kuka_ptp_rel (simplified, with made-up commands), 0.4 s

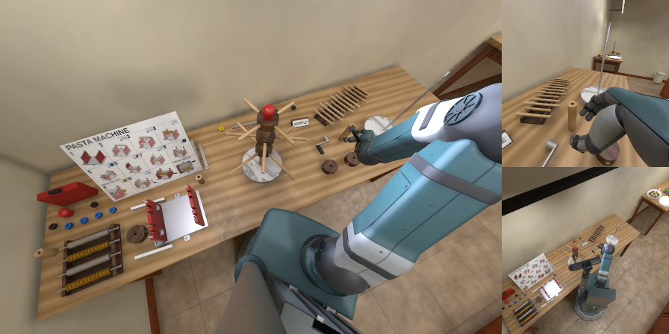R joints 3 27 132 -31 49, 590 7 1000, 41 44 -80, 76 -65 4, 39, tips 16 21 124, 24 75 125, 6 75 125. Torso joints 704. Base. Camera -5 200 1633, 38 19 -90, 45 -89 0

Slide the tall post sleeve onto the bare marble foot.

PTP_REL {A1 3.56, A2 11.57, A3 -7.04, A4 -7.40, A5 8.45}
GRIP(45.9)
